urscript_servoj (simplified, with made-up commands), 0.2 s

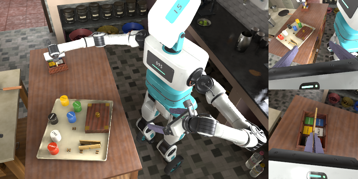R joints 59 57 -49 49 -149 88 89, 465 -738 80, -13 -60 -79, -98 21 0, 5. L joints 42 79 -12 115 -45 89 -45, 340 235 337, 2 -76 -65, -100 -3 0, 128. Torso joints 394. Base. Camera 819 601 1164, -44 -52 -74, -79 62 3
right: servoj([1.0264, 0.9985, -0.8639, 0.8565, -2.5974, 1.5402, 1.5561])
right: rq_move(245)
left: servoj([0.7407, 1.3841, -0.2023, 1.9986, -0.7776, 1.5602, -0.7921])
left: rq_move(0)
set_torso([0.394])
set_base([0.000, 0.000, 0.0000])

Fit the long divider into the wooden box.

right: servoj([1.0176, 0.9880, -0.8661, 0.8340, -2.5968, 1.5179, 1.5582])
right: rq_move(255)
left: servoj([0.7520, 1.3749, -0.2083, 1.9991, -0.7840, 1.5640, -0.7828])
set_base([0.000, 0.000, 0.0001])
